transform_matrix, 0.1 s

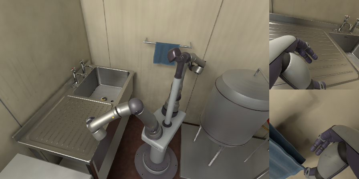R 159 -583 1106, 94 7 -34, 7 -100 0, 42, tips 17 22 137, 25 81 138, 5 80 138, -14 81 134. L 363 453 1020, 28 -71 -64, -93 -37 1, 59, tips 17 -13 137, 26 -89 138, 6 -89 138, -15 -90 134. Camera -304 881 1953, 46 -62 -64, -80 -60 1
right matrix: 0.342 0.074 0.937 0.159 0.022 -0.997 0.071 -0.583 0.939 -0.003 -0.343 1.106; gripper: 0.042; thumb: 0.017 0.022 0.137; index: 0.025 0.081 0.138; middle: 0.005 0.080 0.138; ring: -0.014 0.081 0.134
left matrix: 0.245 -0.927 0.283 0.363 -0.593 -0.374 -0.713 0.453 0.767 0.007 -0.642 1.020; gripper: 0.059; thumb: 0.017 -0.013 0.137; index: 0.026 -0.089 0.138; middle: 0.006 -0.089 0.138; ring: -0.015 -0.090 0.134

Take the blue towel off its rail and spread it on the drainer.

right matrix: 0.344 0.073 0.936 0.184 0.022 -0.997 0.070 -0.573 0.939 -0.003 -0.344 1.096; ring: -0.015 0.081 0.134
left gripper: 0.060; middle: 0.005 -0.089 0.138
